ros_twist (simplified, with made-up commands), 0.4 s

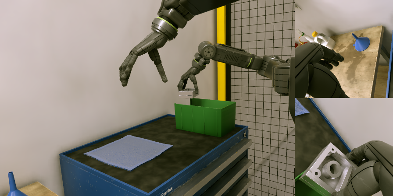R 330 -556 177, -8 5 -100, 86 -50 -9, 59, tips 12 7 106, 18 79 107, 3 79 106, -11 79 102, -23 80 90. L 546 -56 302, 0 0 -100, -100 0 0, 81, tips 13 10 103, 18 -89 104, 3 -90 105, -11 -90 102, -24 -88 86. Camera 565 555 371, -4 -98 -19, -100 5 -6

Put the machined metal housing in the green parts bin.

right_twist: {linear: {x: -0.105, y: 0.045, z: -0.001}, angular: {x: 0.00, y: -0.02, z: -0.44}}
right_gripper: {position: 0.044}
right_thumb: {thumb_x: 0.003, thumb_y: -0.001, thumb_z: 0.000}
right_index: {index_x: 0.000, index_y: 0.000, index_z: 0.000}
right_middle: {middle_x: 0.000, middle_y: 0.000, middle_z: 0.000}
right_ring: {ring_x: 0.002, ring_y: -0.001, ring_z: 0.002}
right_little: {little_x: 0.000, little_y: 0.000, little_z: 0.000}
left_twist: {linear: {x: 0.000, y: 0.000, z: 0.000}, angular: {x: 0.00, y: 0.00, z: 0.00}}
left_gripper: {position: 0.081}
left_thumb: {thumb_x: 0.000, thumb_y: 0.000, thumb_z: 0.000}
left_index: {index_x: 0.000, index_y: 0.000, index_z: 0.000}
left_middle: {middle_x: 0.000, middle_y: 0.000, middle_z: 0.000}
left_ring: {ring_x: 0.000, ring_y: 0.000, ring_z: 0.000}
left_little: {little_x: 0.000, little_y: 0.000, little_z: 0.000}
